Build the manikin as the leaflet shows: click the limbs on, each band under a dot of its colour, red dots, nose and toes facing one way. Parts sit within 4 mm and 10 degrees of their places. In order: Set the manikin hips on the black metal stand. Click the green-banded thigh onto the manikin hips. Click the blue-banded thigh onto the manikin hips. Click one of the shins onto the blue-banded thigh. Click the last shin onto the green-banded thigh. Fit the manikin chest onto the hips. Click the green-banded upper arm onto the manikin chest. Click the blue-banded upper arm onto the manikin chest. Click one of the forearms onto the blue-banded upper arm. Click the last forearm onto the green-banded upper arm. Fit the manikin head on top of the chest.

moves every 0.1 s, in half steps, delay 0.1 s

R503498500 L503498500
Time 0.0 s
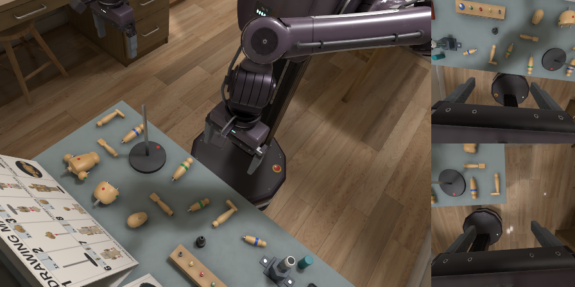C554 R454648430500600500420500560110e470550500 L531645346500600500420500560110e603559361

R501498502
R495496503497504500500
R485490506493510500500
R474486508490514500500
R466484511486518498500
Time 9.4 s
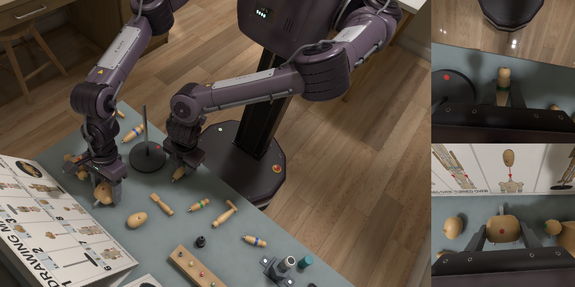C554 R457702343499595470418517554063e479618434 L507703369504600506583500444024e569592364

R503436515488488494500 L499448506516488501500
R500432522476476490500 L497454509531476503500
R493436529463470489500 L491460511539468504500
R495440531454466490500 L486464512544466504500
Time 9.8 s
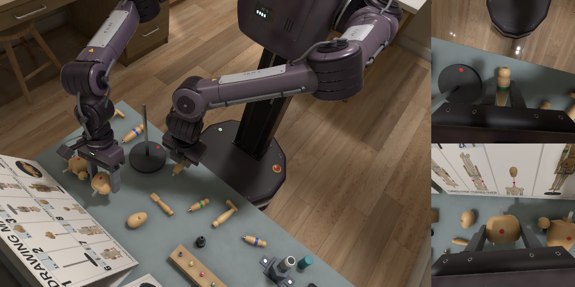C554 R456687346508590458413527541063e464618451 L506693370500598522589510456024e575591360

R497438534449466497500 L484466511547466504500
R500434534443470503500 L482464510548466506500
R504432534441476507500 L482462510548466506500
R507430534440482512500 L481460508549466507500
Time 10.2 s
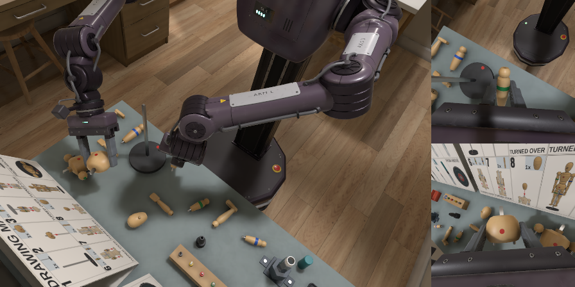C554 R455674353522568430407536506063e455624479 L501685372487584553596523487024e582599355

R511428534439490518500 L482462505549466507500
R513426532440496522500 L482462503549466507500
R517424532441506524500 L482462503549466507500
R522424531442514526500 L483464500547466508500
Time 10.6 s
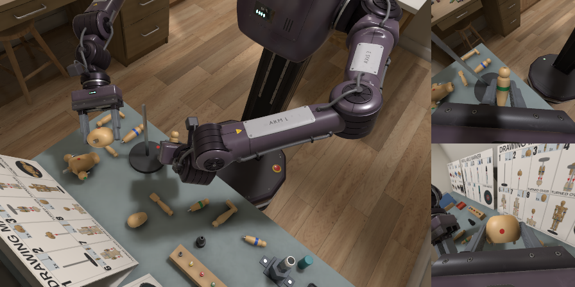C554 R457658361519535408403520488063e456627502 L496676373466558574594526523024e590610353

R526426531445522526500 L483466497547464508500
R531428530448528524500 L485468496547464508500
R534434528453536523500 L485472493546464510500
R535440526456542521500 L485474493543466509500
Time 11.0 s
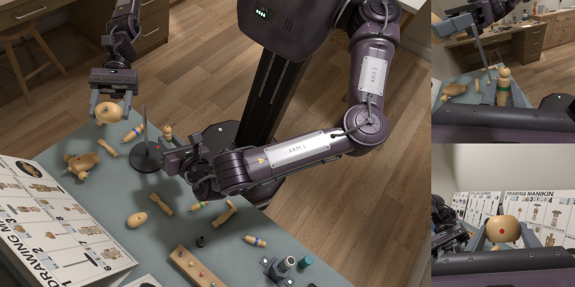C554 R463642367499498400400499502063e461632512 L492669372442527577582517555024e602627354

R539452524460548516500 L487478495538468510500
R540462523465552510500 L486482498535472508500
R539476521473550504500 L482488505523480506500
R537488518478546500500 L471492518512488504500
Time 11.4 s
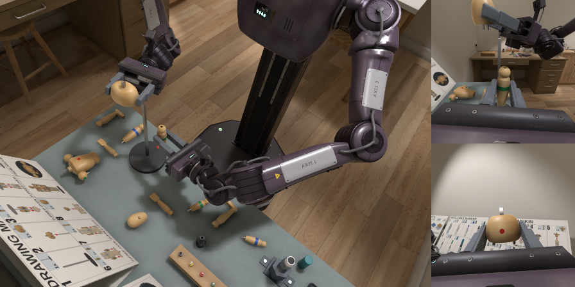C554 R471632372466469411407494537063e473652503 L488665371425503566566503575024e610641360

R532508514486540498500 L470496523
R524526510492530496500 L477500523
R516532506495518496500 L488500514500500500500
R509530503 L496498508
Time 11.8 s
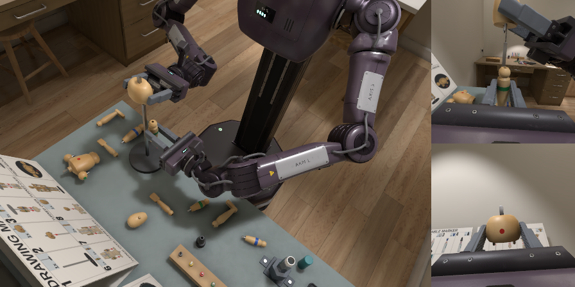C554 R477634375444463426420500560063e488665493 L482665375423500563563501577024e607644362

R504518502
hold
R500500503
Re492496496
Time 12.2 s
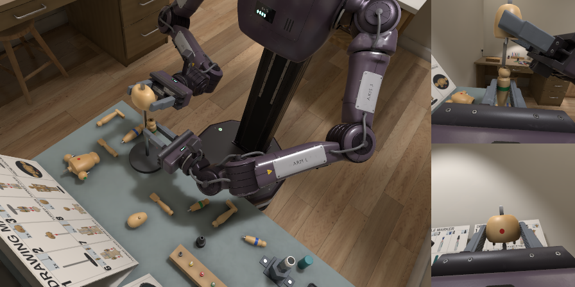C554 R478638375443463427421501562063e489666494 L482665376423500563563501577024e607644362

R501498502
hold
hold
hold
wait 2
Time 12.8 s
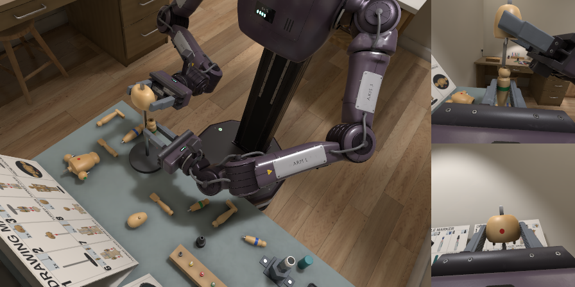C554 R478638375443463427421501562063e488665493 L482665376423500563563501577024e607644362

hold
R501500502500502500500
R501502502501506502500
R501504502503508500500
R501506502
R501508502500502500500
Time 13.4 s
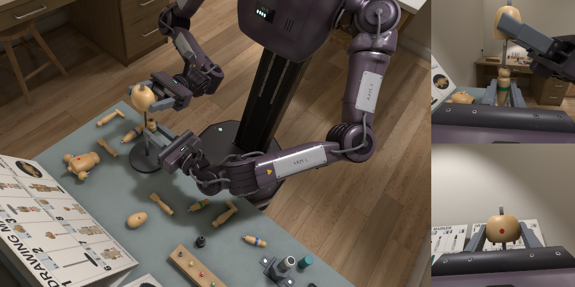C554 R478639375440464429424500565063e490666492 L482665376423500563563501577024e607644362

R501508502 L500498503
R501508502
R501508502
R502510503
